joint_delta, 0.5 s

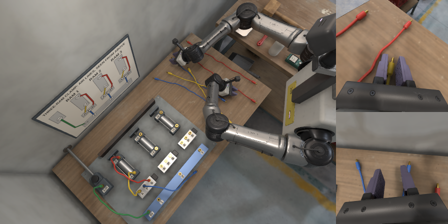R joints 78 35 -95 87 38 -65 -100, 687 -210 98, 67 -14 -73, -22 -98 0, 36. L joints 77 -2 -114 82 138 -73 72, 295 -117 26, -82 -9 -57, -10 99 0, 19. Torso joints 284. Base. Camera 561 458 1170, 7 -30 -95, -97 -24 0

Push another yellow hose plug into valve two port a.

R500502500501500500499500 L493496498490497499495481 B500500500
